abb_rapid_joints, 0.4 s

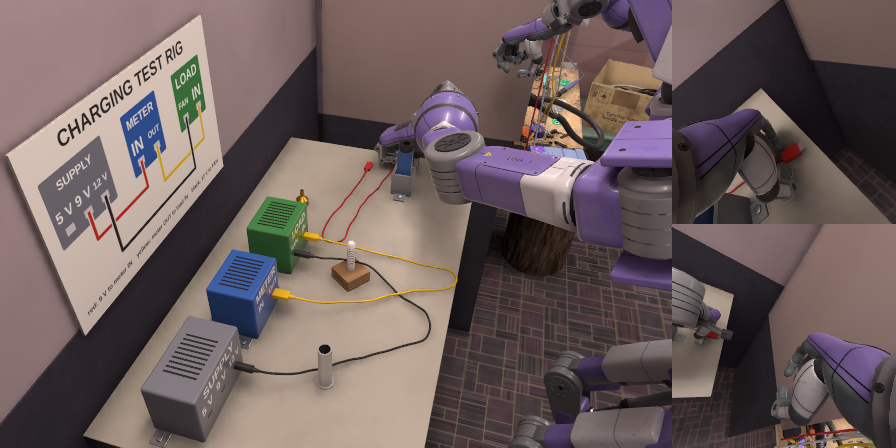R joints 153 88 -111 130 69 -75 54, 451 -336 192, 0 0 -100, 99 -17 0, 9, tips 18 30 106, 18 64 108, 6 43 74, -10 40 66. L joints 100 -10 -86 55 33 -76 81, 611 -139 -4, 0 0 -100, -99 -16 0, 14, tips 18 -26 107, 17 -67 108, 6 -43 74, -10 -40 66. Torso joints 369. Base. Camera 69 830 732, 46 -62 -64, -80 -60 0
T_ROB_R: MoveAbsJ [153.5,87.8,-111.2,129.8,68.8,-75.1,54.0], vmax, fine, tool0;
T_ROB_R: g_MoveTo 8.6;
T_ROB_R: Set_thumb [17.8,30.0,106.2];
T_ROB_R: Set_index [17.6,64.2,107.9];
T_ROB_R: Set_middle [6.1,43.1,74.2];
T_ROB_R: Set_ring [-10.3,40.3,66.1];
T_ROB_L: MoveAbsJ [100.4,-10.4,-85.7,54.6,32.5,-76.3,80.5], vmax, fine, tool0;
T_ROB_L: g_MoveTo 14.1;
T_ROB_L: Set_thumb [17.7,-26.2,106.8];
T_ROB_L: Set_index [17.2,-67.3,107.6];
T_ROB_L: Set_middle [6.4,-43.4,74.3];
T_ROB_L: Set_ring [-9.9,-40.3,65.6];
Set_torso [368.8];
Set_base [0.0,0.0,0.0];

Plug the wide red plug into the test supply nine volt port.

T_ROB_R: Set_thumb [17.8,30.2,106.2];
T_ROB_R: Set_index [17.4,64.2,107.8];
T_ROB_R: Set_middle [6.1,43.6,73.9];
T_ROB_R: Set_ring [-10.3,39.9,65.4];
T_ROB_L: MoveAbsJ [100.1,-9.4,-85.7,55.7,32.4,-76.5,80.7], vmax, fine, tool0;
T_ROB_L: g_MoveTo 13.2;
T_ROB_L: Set_thumb [16.8,-27.2,106.7];
T_ROB_L: Set_middle [6.4,-43.7,73.8];
T_ROB_L: Set_ring [-9.9,-40.3,65.7];
